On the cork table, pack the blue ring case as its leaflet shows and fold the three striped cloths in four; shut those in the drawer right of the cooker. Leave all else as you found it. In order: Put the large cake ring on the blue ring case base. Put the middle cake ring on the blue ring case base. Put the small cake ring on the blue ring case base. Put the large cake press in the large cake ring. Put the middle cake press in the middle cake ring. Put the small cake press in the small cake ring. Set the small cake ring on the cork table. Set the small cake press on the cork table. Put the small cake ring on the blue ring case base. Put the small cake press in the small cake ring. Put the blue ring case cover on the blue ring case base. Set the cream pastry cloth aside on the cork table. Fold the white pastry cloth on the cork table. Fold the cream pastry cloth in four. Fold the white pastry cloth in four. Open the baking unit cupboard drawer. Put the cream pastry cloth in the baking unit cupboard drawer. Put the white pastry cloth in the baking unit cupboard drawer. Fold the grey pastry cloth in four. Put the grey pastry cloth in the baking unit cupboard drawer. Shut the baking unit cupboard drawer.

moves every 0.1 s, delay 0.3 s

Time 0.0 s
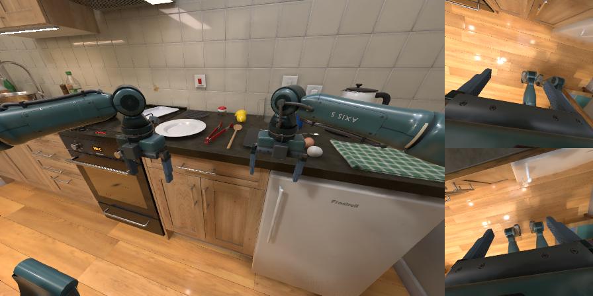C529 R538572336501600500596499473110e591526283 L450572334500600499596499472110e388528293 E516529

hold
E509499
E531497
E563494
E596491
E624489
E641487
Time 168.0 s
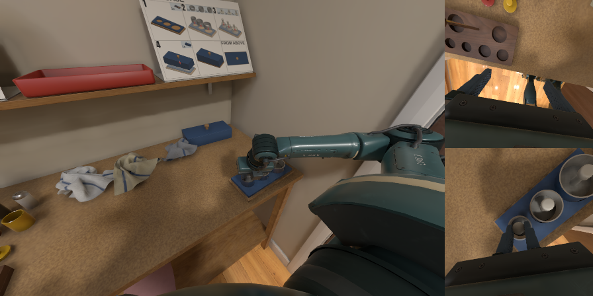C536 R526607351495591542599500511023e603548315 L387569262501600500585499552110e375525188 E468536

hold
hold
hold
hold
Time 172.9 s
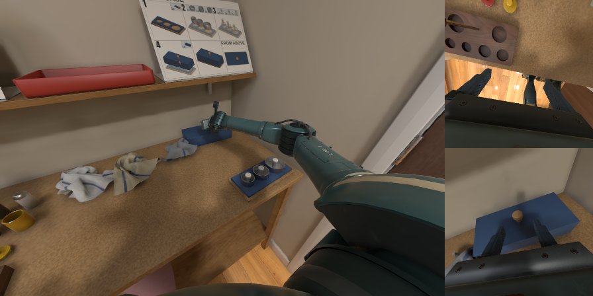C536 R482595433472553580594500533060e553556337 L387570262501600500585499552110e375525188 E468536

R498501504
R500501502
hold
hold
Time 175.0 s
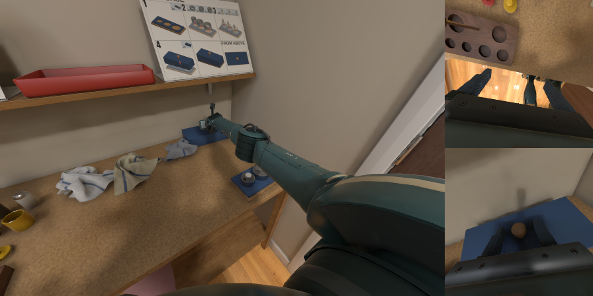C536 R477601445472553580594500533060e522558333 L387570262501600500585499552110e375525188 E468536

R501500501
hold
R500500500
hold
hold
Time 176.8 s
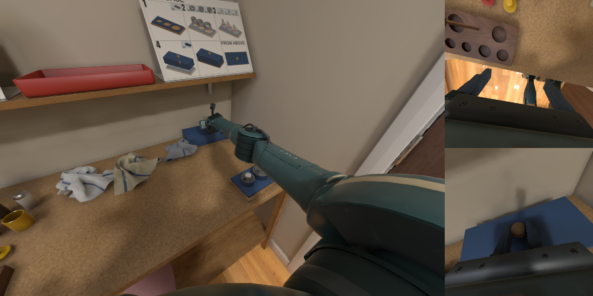C536 R477601445472553580594500533027e521558333 L387570262501600500585499552110e375525188 E468536

R500500500500500500493
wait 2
R500493501e508498503
R500488500
R501484499
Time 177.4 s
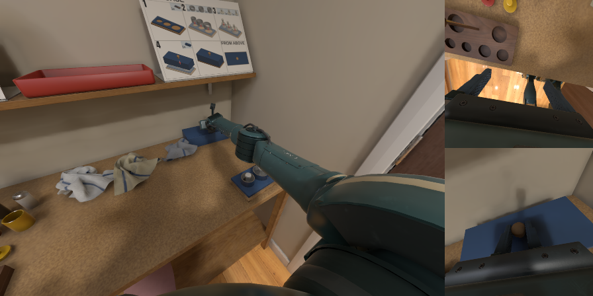C536 R477601445472553580594500533027e522558333 L387570262501600500585499552110e375525188 E468536

R501484498
R500484498
R500485498
R501485499
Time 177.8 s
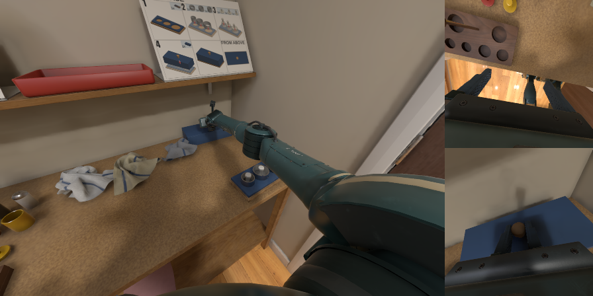C536 R478597445472553580594500533027e530556336 L387569262501600500585499552110e375525188 E468536

R500485499
R501485498
R502486496
R505487494
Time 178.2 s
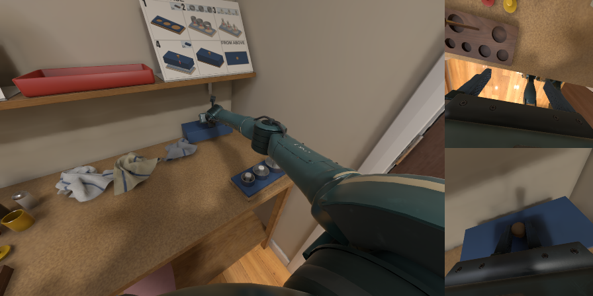C536 R478591444472553580594500533027e534553337 L387569262501600500585499552110e375525188 E468536

R506488493
R507489491
R508490490
R508491490
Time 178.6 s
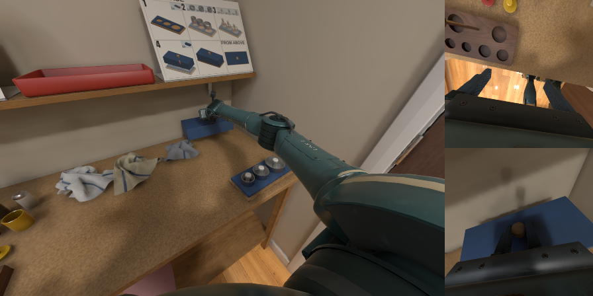C536 R479586443472553580594500533027e539551338 L387569262501600500585499552110e375525188 E468536

R507492492
R504494494
R503496496
hold
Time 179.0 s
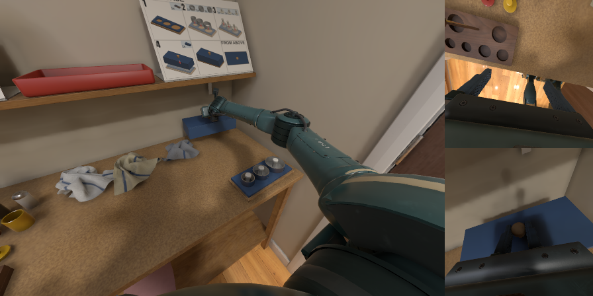C536 R482582439472553580594500533027e548549339 L387569262501600500585499552110e375525188 E468536

hold
hold
hold
hold
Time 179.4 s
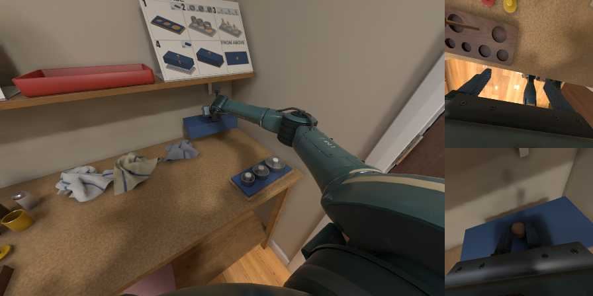C536 R484580437472553580594500533027e552549338 L387569262501600500585499552110e375525188 E468536

R499498500
hold
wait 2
R509499489
R518499478500499500500
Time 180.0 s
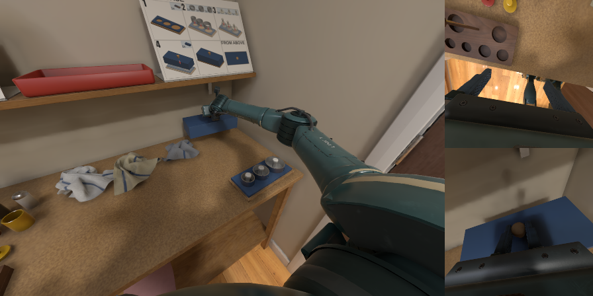C536 R483580437472553580594500533027e551548339 L387569262501600500585499552110e375525188 E468536

R523499474500498500500
R522499474
R521500475500499500500
R521500474500498500500
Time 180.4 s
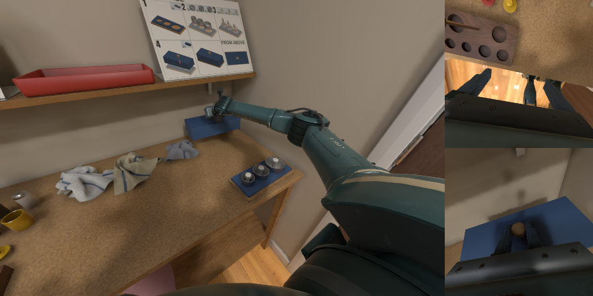C536 R489579430471553580594500534027e563548337 L387569262501600500585499552110e375525188 E468536

R522499474
R522499474500499500500
R521500475500499500500
R521500475500498500500
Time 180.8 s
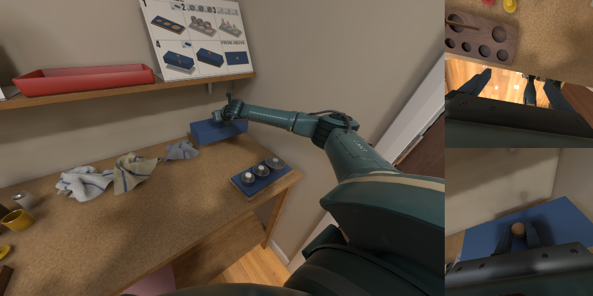C536 R497580421469553579593500536027e574548334 L387569262501600500585499552110e375525188 E468536

R522500474
R522499474500499500500
R521499475500498500500
R521500475
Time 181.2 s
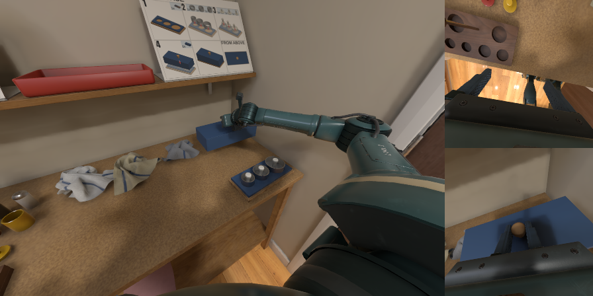C536 R507579409468553578592500538027e590547326 L387569262501600500585499552110e375525188 E468536

R521500475500499500500
R521499475500499500500
R521499475500498500500
R521499475
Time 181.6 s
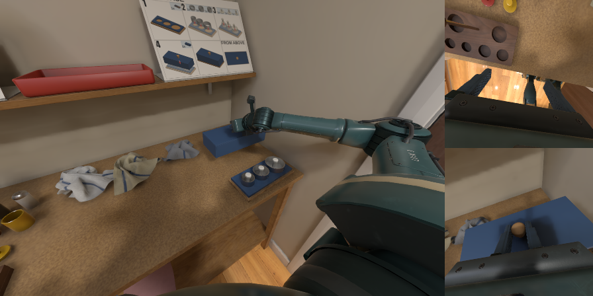C536 R517579398466553578592500540027e601546317 L387569262501600500585499552110e375525188 E468536

R521499475500499499500
R520499475500498500500
R521499475500498500500
R521500475
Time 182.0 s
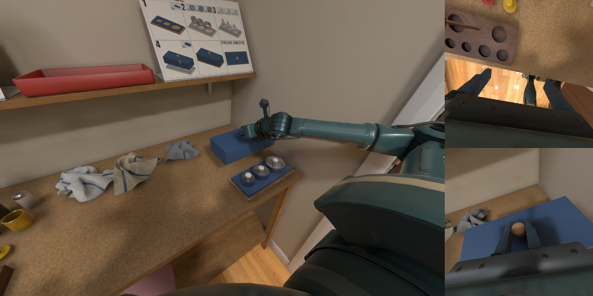C536 R526579387465553577591500542027e610543306 L387569262501600500585499552110e375525188 E468536

R519500476500499500500e516495470
R517500478
R515500481500499500500
R513501483
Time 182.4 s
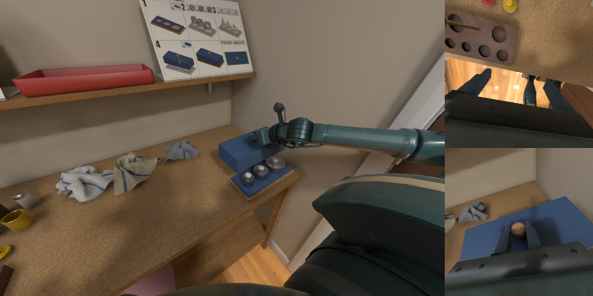C536 R534579376463553576590500544027e618540293 L387569262501600500585499552110e375525188 E468536

R510501485
R508502486
R507502488
R506501490
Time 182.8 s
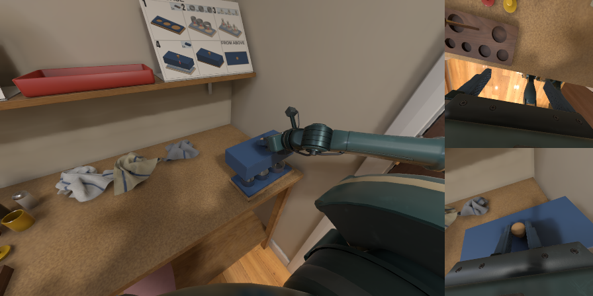C536 R540579369462553576589500545027e621538283 L387569262501600500585499552110e375525188 E468536

R505500493
R503500495
hold
hold
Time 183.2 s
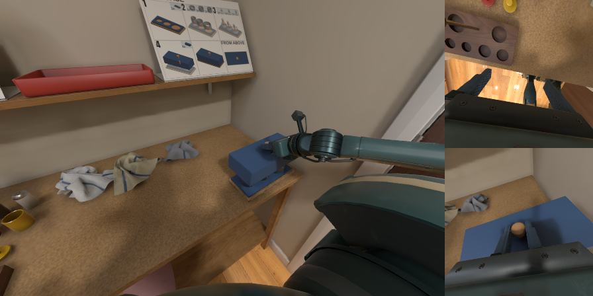C536 R543580365462553576589500545027e623536278 L387569262501600500585499552110e375525188 E468536

hold
R500503501
R501507502
R501509503
R501509503
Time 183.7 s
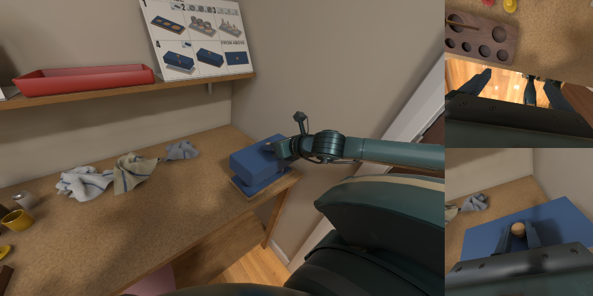C536 R543581364462553576589500545027e623536278 L387569262501600500585499552110e375525188 E468536

R500510501
R500510500
R500511499
R500511499
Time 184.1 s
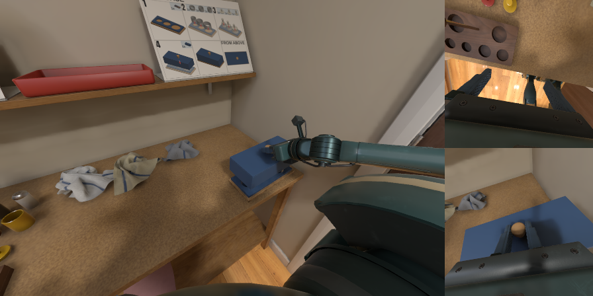C536 R543585365462553576589500545027e623537279 L387569262501600500585499552110e375525188 E468536

R500511500
R500511500
R500511500
R500510500
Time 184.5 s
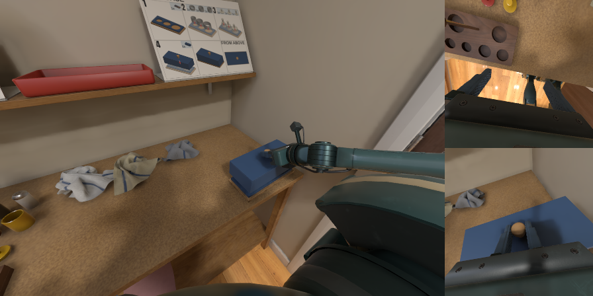C536 R543590365462553576589500545027e622538280 L387569262501600500585499552110e375525188 E468536

R500506499
hold
hold
hold
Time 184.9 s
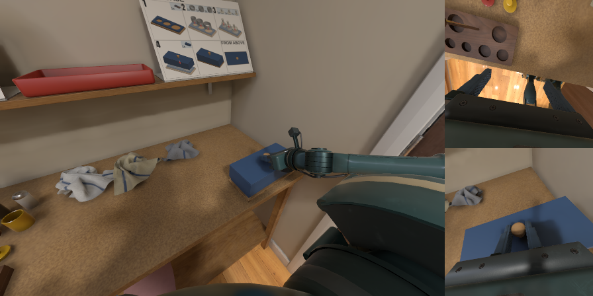C536 R543594365462553576589500545027e622540282 L387569262501600500585499552110e375525188 E468536

R500502500
R500504500
R500504501e501507500
R500504500e501509499
R500505500e501510498 Le500500499
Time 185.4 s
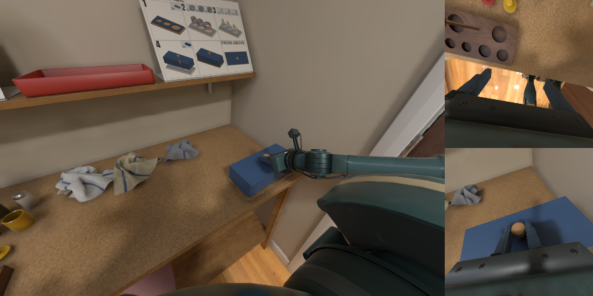C536 R543595365462553576589500545027e622540282 L387569262501600500585499552110e375525188 E468536

R500505500e500510498
R500504500e500509498
R500504499e499510498
R500503499
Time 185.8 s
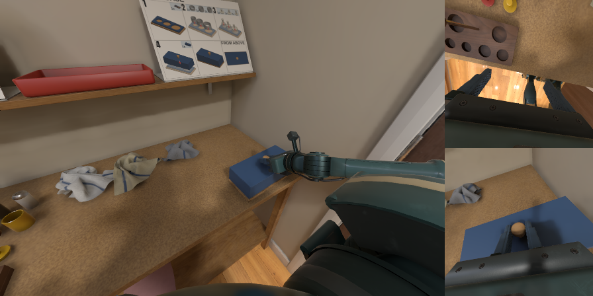C536 R543597365462553576589499545027e622544281 L387569262501600500585499552110e375525188 E468536

hold
hold
R500502500500500500533
hold
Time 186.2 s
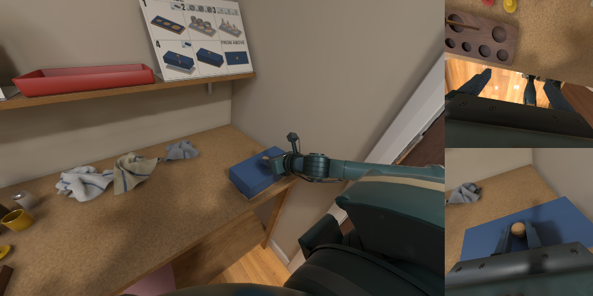C536 R543598365462553576589499545027e622546281 L387569262501600500585499552110e375525188 E468536

hold
hold
hold
hold
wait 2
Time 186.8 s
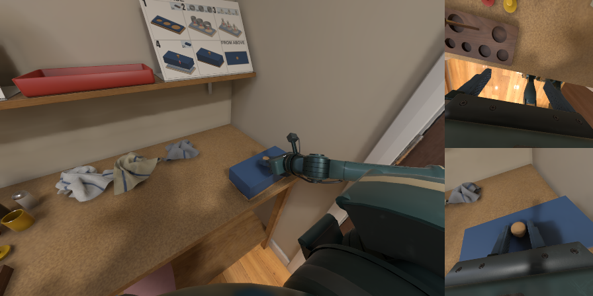C536 R543599365462553576589499545039e622546281 L387569262501600500585499552110e375525188 E468536

hold
hold
R499492501497500499500
R499485502495500498500
R498482502495500497500
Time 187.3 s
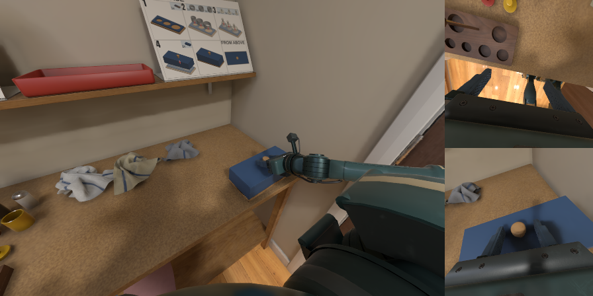C536 R543599365462553576589499545060e622546281 L387569262501600500585499552110e375525188 E468536

R498482502495500497500
R495483502494500497500
R491485502494501497500
R485488500493501497500
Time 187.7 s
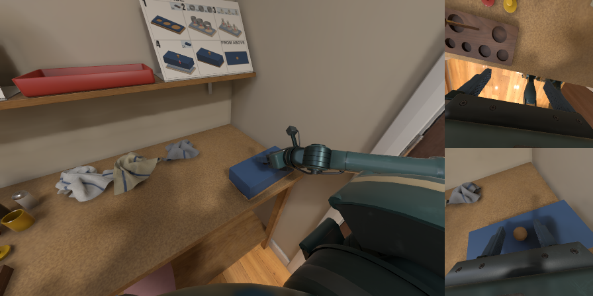C536 R543594366464558573589500545060e622543282 L387569262501600500585499552110e375525188 E468536

R479491498491501496500
R473493497491501496500
R469494497491502496500
R468495497491502496500
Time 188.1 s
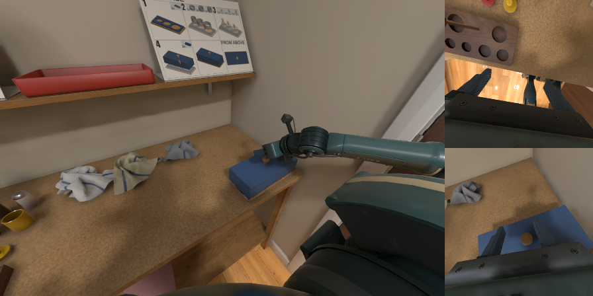C536 R538587366467568566590500544060e619542291 L387569262501600500585499552110e375525188 E468536

R468495496490502496500
R469495496490501496500
R469494496491501496500e468493535 Le500499500
R469494496491501496500
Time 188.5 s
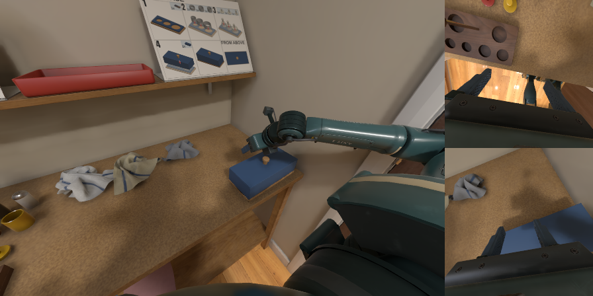C536 R525584365474578557591500542060e609542309 L387569262501600500585499552110e375525188 E468536

R468494496491502496500
R468495496490502496500
R468494496491501496500
R469494496491501496500
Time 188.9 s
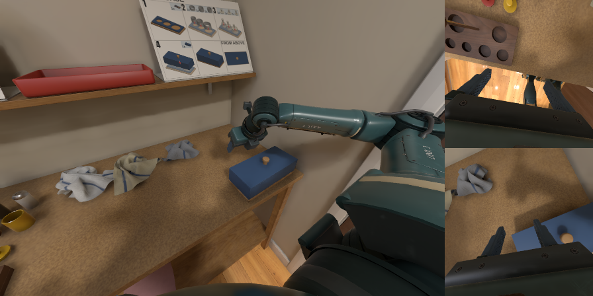C536 R513582363479586547592500540060e598540320 L387569262501600500585500552110e375525188 E468536

R469494496491501496500
R468494496491501496500
R470494496491501496500
R481496497494501498500
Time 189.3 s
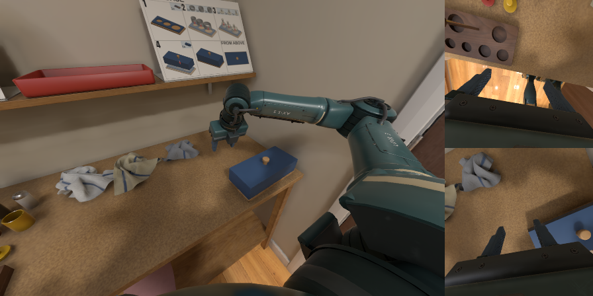C536 R500580361486593535592500538060e582538331 L387569262501600500585500552110e375525188 E468536

hold
hold
hold
hold
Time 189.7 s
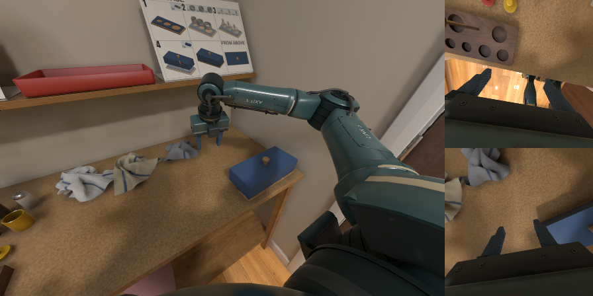C536 R488577359491597524593500536060e567535336 L387570262501600500585499552110e375525188 E468536

hold
hold
R501501501
hold
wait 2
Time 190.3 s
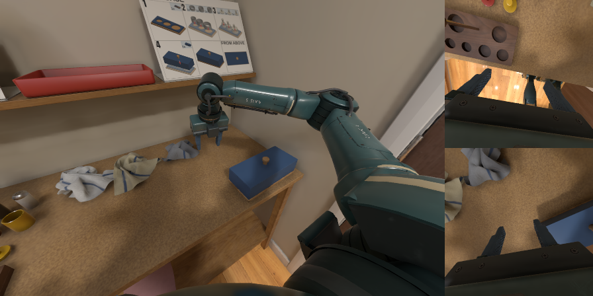C536 R488577360491597524593500536060e568535336 L387569262501600500585499552110e375525188 E468536

E509501
E533506
E565512
E592517
E603519
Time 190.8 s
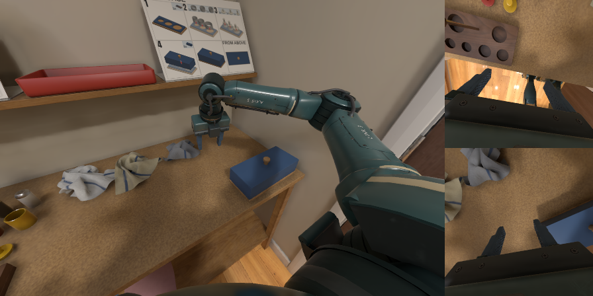C536 R493577360492597524594500533060e572535333 L388569266501600500587499549110e374525193 E471536

E593517
E564512
hold
hold
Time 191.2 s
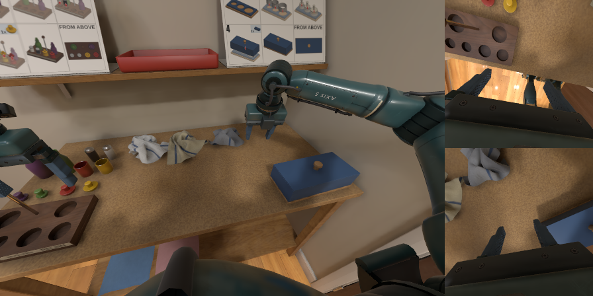C540 R539576356500597526600500499060e604534303 L408568303501600499599499516110e370524239 E490540

hold
hold
hold
hold
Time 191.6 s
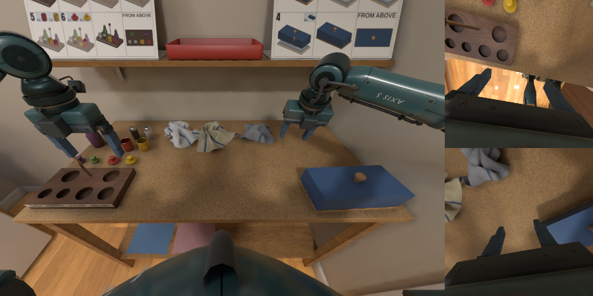C542 R560575348505597525598500482060e615533286 L422567317501600499600499500110e373523261 E500541

R494503507501499500500e495498505 L509506509501500500495
R487507515503498499500e490498510 L518511518503500500489
R485509519504498499500 L522514523503500500500
R485509518503498500497 L521514522503500500494
R486509517503498500500 L522514521504500500500
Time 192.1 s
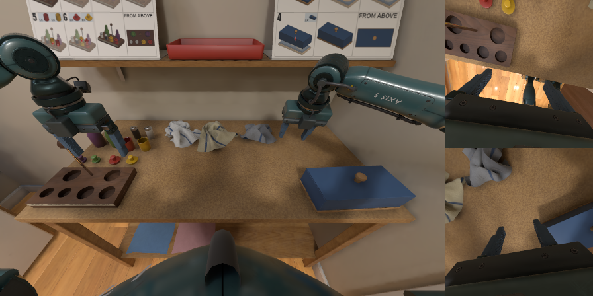C542 R558576350504596526599500483060e614533287 L425569320501600500600499500104e374523263 E500541

R486509518504498500500 L522514522504500500495
R485508518504498500500 L521514522504500500500
R485508518504498500500 L521513522504500499494
R485509517503498500500 L522513522504500499500
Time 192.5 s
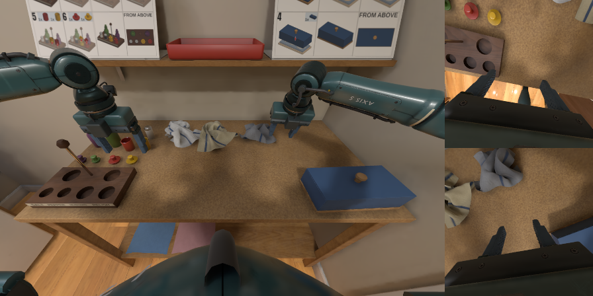C542 R551580358504595532599500486057e607534293 L435576331500600506600500500088e381520275 E500541

R486508518503498500500 L522513522503500500495
R486508518504498500497 L521513521503500500500
R486509517504498499500 L521514521504500500494
R485509517504498499500 L521514521504500500500e519501518
